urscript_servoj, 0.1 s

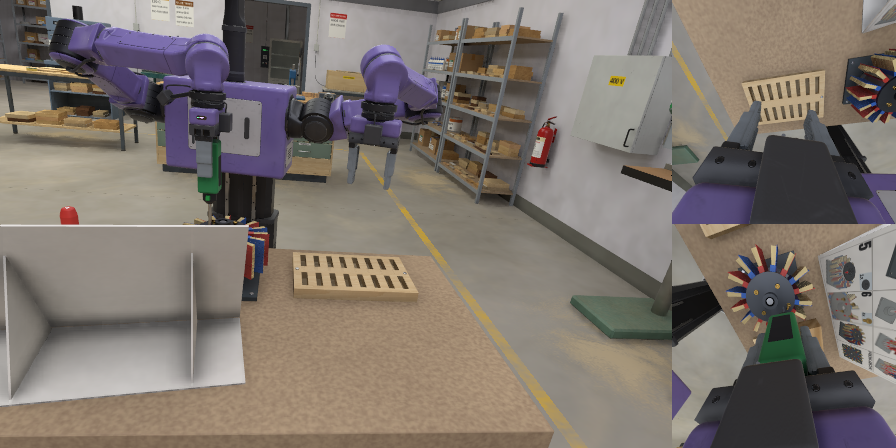R joints 118 9 82 87 -29 -107 15, 436 60 277, 1 1 -100, 100 9 1, 46. L joints 154 73 42 106 -27 -124 61, 437 392 292, 0 0 -100, -17 -99 0, 63. Torso joints 782. Base. Camera 1295 350 515, -93 -2 -36, -6 99 10
servoj([2.0549, 0.1493, 1.4359, 1.5132, -0.5038, -1.8630, 0.2549]) # right
rq_move(129) # right
servoj([2.6925, 1.2748, 0.7385, 1.8498, -0.4757, -2.1727, 1.0645]) # left
rq_move(84) # left
set_torso([0.782])
set_base([0.000, 0.000, 0.0000])

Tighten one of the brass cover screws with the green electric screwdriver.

servoj([2.0466, 0.1453, 1.4276, 1.5132, -0.5105, -1.8586, 0.2542]) # right
rq_move(156) # right
servoj([2.6876, 1.2691, 0.7397, 1.8436, -0.4755, -2.1689, 1.0597]) # left
set_base([0.000, 0.000, -0.0002])
